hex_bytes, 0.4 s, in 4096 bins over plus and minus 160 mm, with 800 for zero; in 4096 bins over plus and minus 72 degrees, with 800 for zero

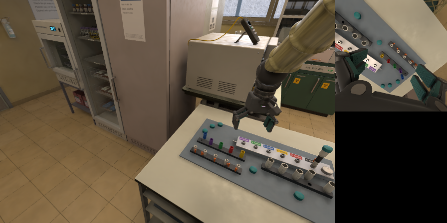R 335 405 487, 0 100 0, -99 0 13, 112. Base. Camera 672, 0 56 83, 100 0 0

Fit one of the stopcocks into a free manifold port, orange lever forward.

8257F68F58028015C0002800800800
